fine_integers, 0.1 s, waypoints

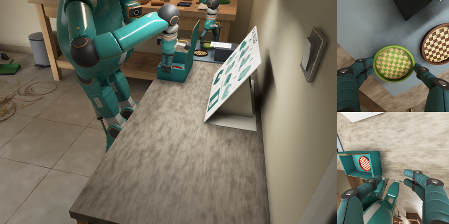R 390 -243 946, -6 38 -92, -1 -92 -38, 47, tips 0 -33 145, 12 31 146, -12 32 147. L 491 367 839, 0 0 -100, -64 -77 0, 84, tips 0 53 145, 12 -48 147, -12 -48 147. Base. Camera 610 -1202 1383, -18 80 -57, 97 24 2
38999,-24306,94586,-27501,-7,789,4702,0,-3269,14511,1151,3133,14635,-1152,3154,14660,49119,36666,83859,-29518,10645,44,8392,0,5326,14547,1152,-4773,14660,-1151,-4778,14660,0,0,0

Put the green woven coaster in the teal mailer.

38976,-24364,94636,-27560,-76,712,4719,0,-3269,14496,1151,3169,14641,-1152,3192,14623,49087,36580,86813,-29482,10745,-10,6957,0,4481,14575,1151,-4087,14661,-1151,-3970,14654,-51,-21,1
